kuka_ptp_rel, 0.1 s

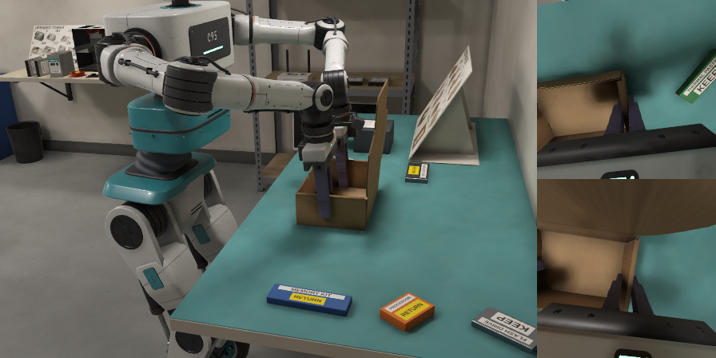R joints 89 35 -103 100 -97 73 -119, 473 -140 842, 8 3 -100, 9 -100 -2, 20. L joints 85 26 -103 100 -103 75 -98, 454 85 819, 10 0 -100, -9 100 -1, 9. Torso joints 357. Base. Camera 804 -1227 1379, -37 85 -38, 92 38 -5

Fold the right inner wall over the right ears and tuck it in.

R: GRIP(5.8)
L: PTP_REL {A1 0.00, A2 0.05, A3 0.00, A4 0.02, A5 0.00, A6 -0.02, A7 -0.03}
L: GRIP(5.4)
